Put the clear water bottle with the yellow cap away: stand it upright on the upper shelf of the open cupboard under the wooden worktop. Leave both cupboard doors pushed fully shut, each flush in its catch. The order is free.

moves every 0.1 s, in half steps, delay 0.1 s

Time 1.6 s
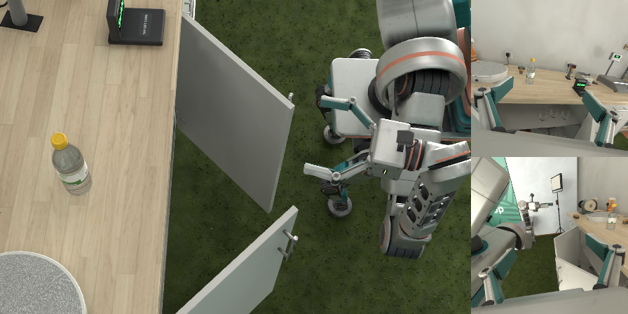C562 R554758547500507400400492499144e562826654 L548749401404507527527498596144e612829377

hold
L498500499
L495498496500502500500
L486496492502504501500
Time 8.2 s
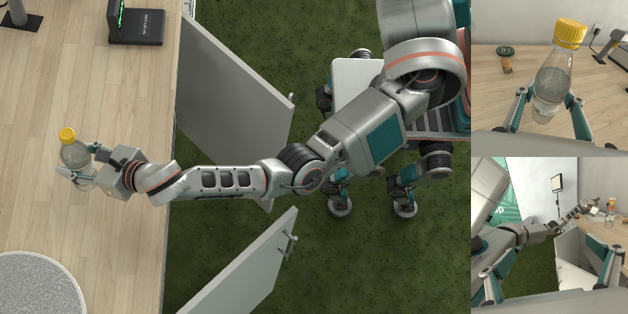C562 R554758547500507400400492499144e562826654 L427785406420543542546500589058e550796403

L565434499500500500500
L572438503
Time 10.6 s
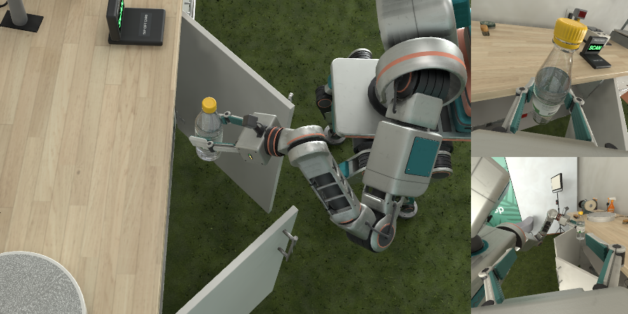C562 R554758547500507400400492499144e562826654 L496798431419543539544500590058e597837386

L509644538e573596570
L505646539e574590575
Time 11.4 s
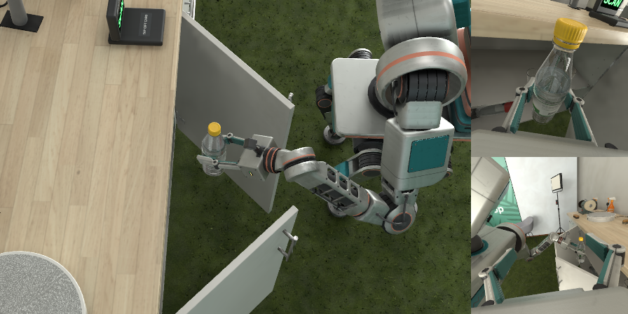C562 R554758547500507400400492499144e562826654 L497845443418542538542500591058e620864410

L440624499499490498500
L423608485501488498500
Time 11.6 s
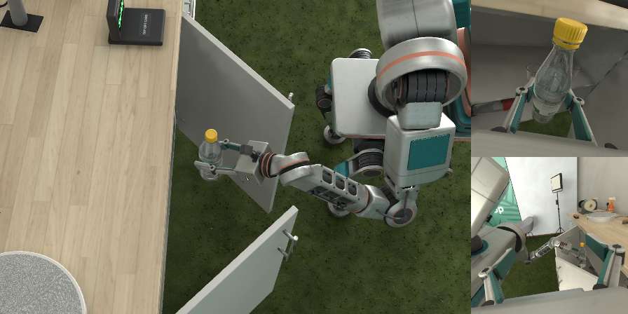C562 R554758547500507400400492499144e562826654 L495856444417543536540500591058e623868416

L406586472500488500500
L395568462500486500500
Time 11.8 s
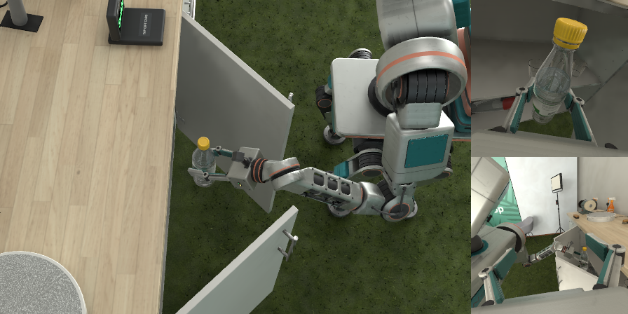C562 R554758547500507400400492499144e562826654 L487868443416543533537500593058e619871422

L385548453500484500500
L380536447500482500500e400496528
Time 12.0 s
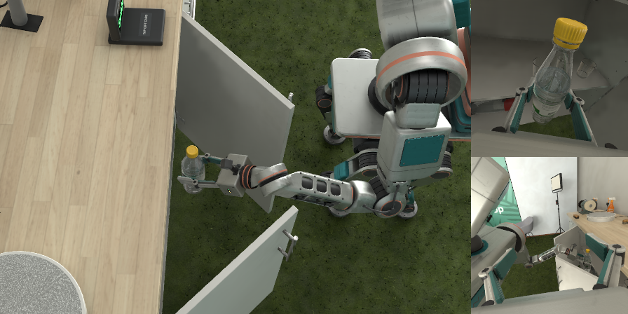C562 R554758547500507400400492499144e562826654 L481872441415543531535500594058e616871423

L379528443500482500500e394490526
L378524440500482500500e392484526
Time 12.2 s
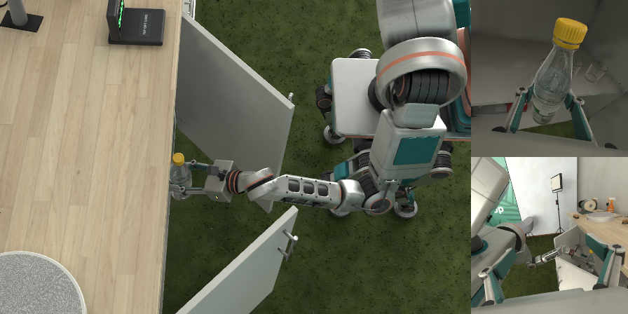C562 R554758547500507400400492499144e562826654 L469877436414543527529500596058e605870426

L378522440498482499500
L378518440498482499500
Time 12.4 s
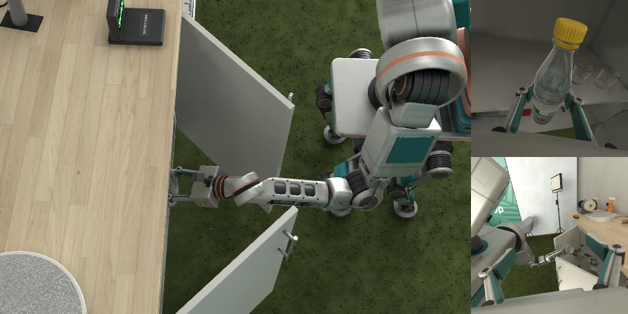C562 R554758547500507400400492499144e562826654 L459879432413543523525500597058e596869428

L378518440500482500500
L378518440500482500500
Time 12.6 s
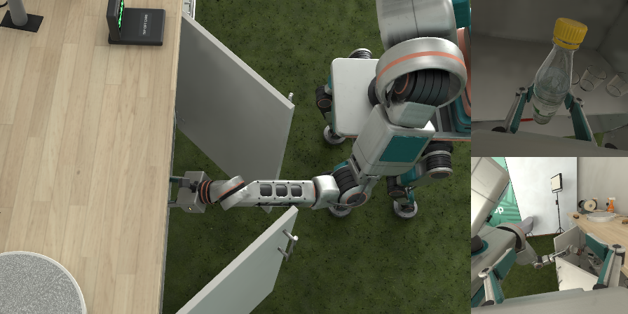C562 R554758547500507400400492499144e562826654 L452881428412543519522500598058e592868429

L378518440500482500500
L382518441500482500500
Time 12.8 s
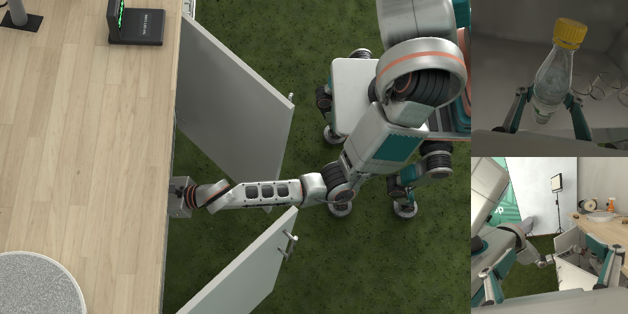C562 R554758547500507400400492499144e562826654 L442883424411543516517500598058e583864430

L399516448500484500500
L420516459500488500500
